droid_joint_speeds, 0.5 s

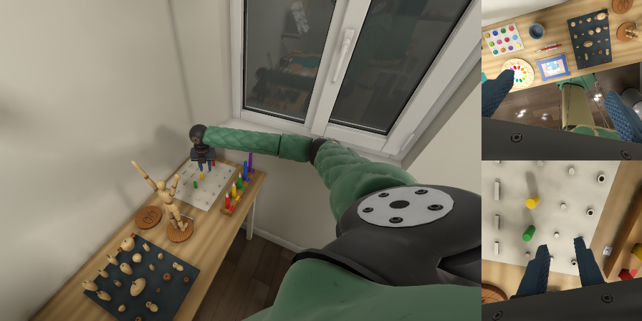R joints 46 46 -59 92 61 -88 74, 790 -328 926, -1 -1 -100, -59 -81 1, 30. L joints 145 61 -114 120 123 -99 56, 562 309 1551, 0 0 -100, 0 -100 0, 110. Torso joints 888. Base. Head -37 43. Camera 129 -49 1652, 58 -43 -69, -60 -80 0

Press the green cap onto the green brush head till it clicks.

[0.02, -0.24, -0.11, -0.27, -0.11, 0.12, -0.10, 0.72, 0.00, 0.00, 0.00, 0.00, 0.00, 0.00, 0.00, 0.00, 0.000, 0.000, 0.000, 0.000, 0.00, 0.00]
